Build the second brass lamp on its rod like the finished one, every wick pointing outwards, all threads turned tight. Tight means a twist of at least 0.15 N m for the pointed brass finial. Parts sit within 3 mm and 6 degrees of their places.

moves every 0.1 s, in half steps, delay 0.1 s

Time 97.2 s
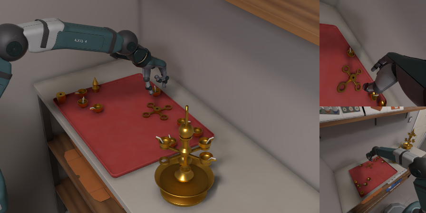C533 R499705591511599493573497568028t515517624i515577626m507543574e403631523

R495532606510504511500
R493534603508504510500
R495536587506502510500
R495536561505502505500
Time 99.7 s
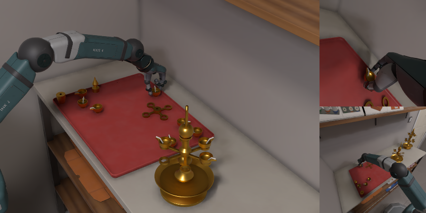C533 R497725619500600500575500566020t515522624i515571625m506543574e414650541

Rt501508498i501492498
R500494500t501508499i501492499m500500497
R500486498t500508499m500500497
R502470490500502500500m500500497
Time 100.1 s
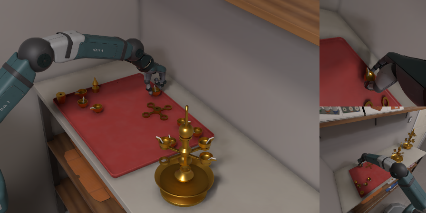C533 R497725619500600500575500566017t515524624i516569625m506543571e414650541

R505456479500504500500t500509498i500491498m500500497
R510450451500506500500i501491498m500500497
R514456425500510500500
R517464405500514500500m500500497
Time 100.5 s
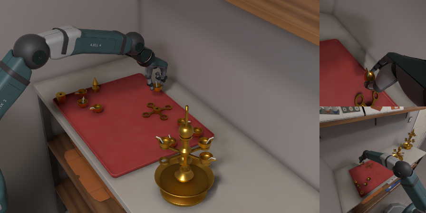C533 R499716612500600500578500563017t515524624i515569625m506543567e412645537

R518470400500516500500
R521472396500516500500
R521472396498516500500t501508499m500501498
R521472396498516501500
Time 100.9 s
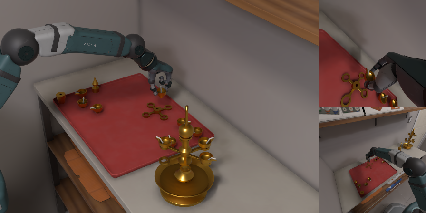C533 R503709590501600501584499554017t515524624i516569625m506543564e408637527

R521472396498516501500
R522470394498516500500
R522470394500518500500
R522470394500518500500
